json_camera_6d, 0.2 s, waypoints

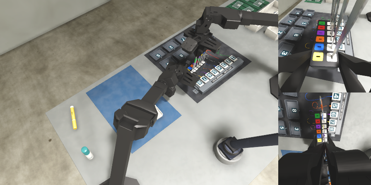R 248 -156 910, 3 57 82, 71 56 -42, 1. L 238 -92 1003, 56 -10 82, 71 57 -42, 45. Camera 888, -7 -55 -83
{"right": {"position": [0.248, -0.156, 0.910], "rotation": [0.699, -0.602, 0.386, 0.714, 0.563, -0.416], "gripper": 0.001}, "left": {"position": [0.238, -0.092, 1.003], "rotation": [0.431, -0.813, -0.391, 0.706, 0.574, -0.415], "gripper": 0.045}}

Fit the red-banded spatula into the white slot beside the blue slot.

{"right": {"position": [0.249, -0.155, 0.912], "rotation": [0.699, -0.603, 0.385, 0.714, 0.562, -0.417], "gripper": 0.000}, "left": {"position": [0.238, -0.092, 1.003], "rotation": [0.431, -0.814, -0.389, 0.706, 0.573, -0.416], "gripper": 0.034}}
